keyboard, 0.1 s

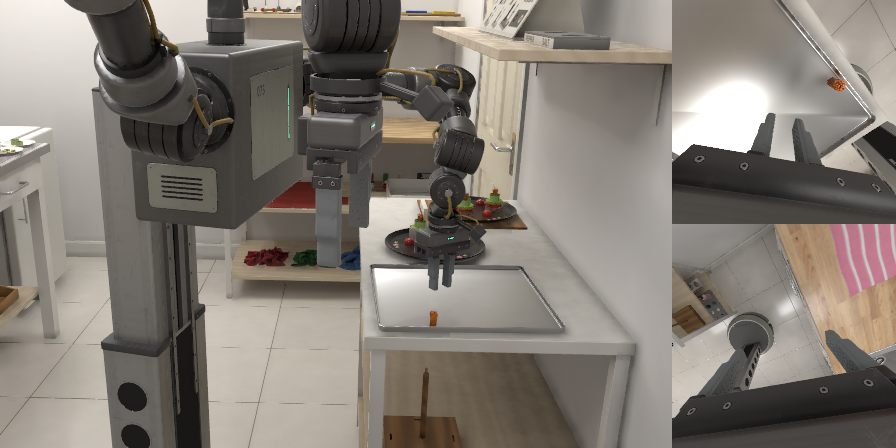R 12 219 657, 0 100 0, -25 0 -97, 110. L 230 572 1394, 0 100 0, -86 0 -51, 25. Base. Camera 1521, 0 30 95, 100 -2 0

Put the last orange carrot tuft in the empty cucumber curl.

L> a5 f2 s18
